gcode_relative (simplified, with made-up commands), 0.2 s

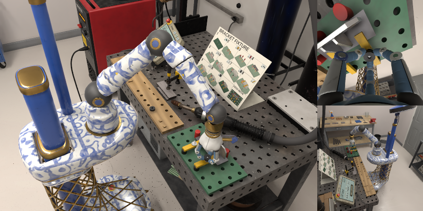R 383 -354 71, 0 0 -100, -87 -49 0, 21, tips 0 -20 146, 15 8 145, -17 10 147. Base. Camera -161 -922 1031, 36 66 -66, 88 -47 0

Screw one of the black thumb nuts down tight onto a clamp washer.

G91 G1 X-0.4 Y-0.3 Z0.0 A0.1 B0.5 C-25.2 S6.6
